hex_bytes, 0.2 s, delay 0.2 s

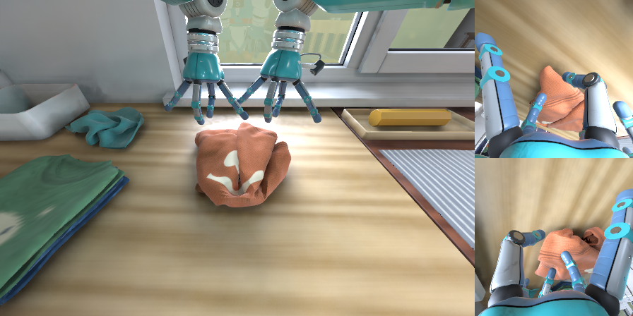R 81 190 361, -11 97 -22, -46 -25 -85, 40, tips 0 -27 123, 96 0 108, 0 27 123, -93 0 112. L -75 194 361, -6 97 -23, 20 24 95, 40, tips 0 26 123, 94 0 110, 0 -27 123, -93 0 111. Base. Head 0 42. Camera 257, 0 67 74, 100 0 0

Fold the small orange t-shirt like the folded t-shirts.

7FF80683E8297FA800B0980080C8008008008008007EE7FF8008008008027FE8357F48037FFB09800800800800800800800800800800800800800800800800800
